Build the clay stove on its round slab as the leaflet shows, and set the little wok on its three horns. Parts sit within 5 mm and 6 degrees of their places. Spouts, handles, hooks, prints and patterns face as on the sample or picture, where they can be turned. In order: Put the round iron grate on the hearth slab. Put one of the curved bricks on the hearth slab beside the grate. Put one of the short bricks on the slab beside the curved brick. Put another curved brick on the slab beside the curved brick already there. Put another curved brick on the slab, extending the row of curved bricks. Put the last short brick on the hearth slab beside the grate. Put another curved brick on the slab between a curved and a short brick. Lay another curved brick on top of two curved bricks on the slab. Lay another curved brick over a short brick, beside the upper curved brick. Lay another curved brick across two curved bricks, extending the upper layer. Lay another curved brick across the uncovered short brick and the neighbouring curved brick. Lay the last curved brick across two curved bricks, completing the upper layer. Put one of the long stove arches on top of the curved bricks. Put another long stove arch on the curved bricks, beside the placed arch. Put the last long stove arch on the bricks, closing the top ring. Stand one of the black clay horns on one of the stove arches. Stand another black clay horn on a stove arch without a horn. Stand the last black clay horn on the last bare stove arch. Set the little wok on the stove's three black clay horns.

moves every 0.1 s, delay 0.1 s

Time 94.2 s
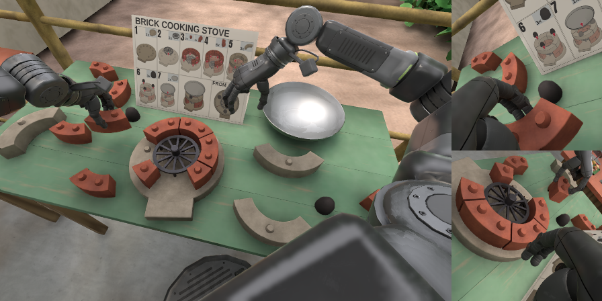C555 R514593357501600500401500487065t515507625i523586626m506586625r490540566l478539560e601554320 L415601355500600500509500400044t515483624i523425625m506425625r491459558l479460553e388534261 E471552

L518465483500533500500
L518477483500535500500
L520489483500536499500r500499499l500499499
L520492483500537499500
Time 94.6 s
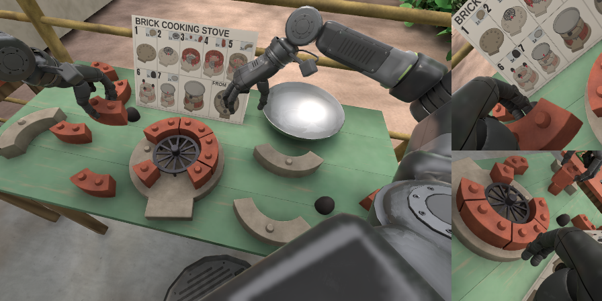C555 R514593357501600500401501487065t515507625i523586626m506586625r490540566l478539560e601554320 L421590350499600500473500404044t515483624i523425625m506425625r490458557l478459552e384531256 E471552

L520496482500537499500e500516504
L519497482500536500500
L520499482500536500500
L520500482500537500500
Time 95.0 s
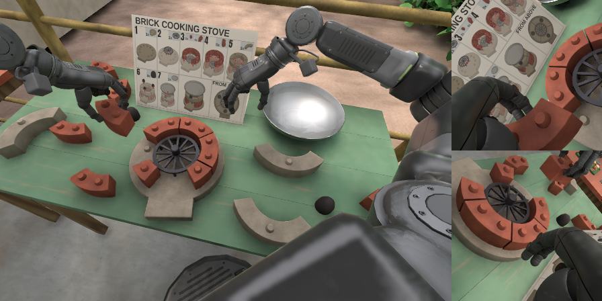C555 R515593357501600500401501487065t515507625i523586626m506586625r490540566l478539560e601554320 L430588343500600500427500432044t515483624i523425625m506425625r490458556l478458551e383537256 E471552

L519502482500536500500
L519504483500535500500e513511515
L518507484500532500500e514509516
L515509486500528500500e513508513
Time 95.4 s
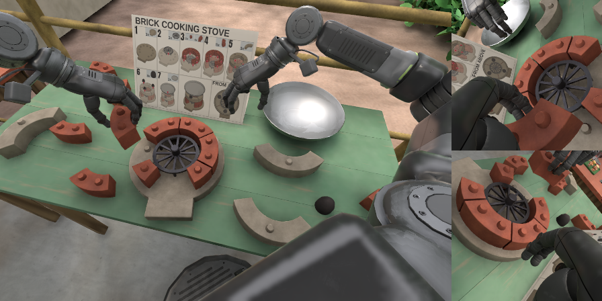C555 R515593357501600500401501487065t515507625i523586626m506586625r490540566l478539560e601554320 L438589337500600500404500473044t515483624i523425625m506425625r490458556l478458551e387543261 E471552

L511513489500521500500e511510511
L507515492500514500500e508509508
L504511495500507500500
hold
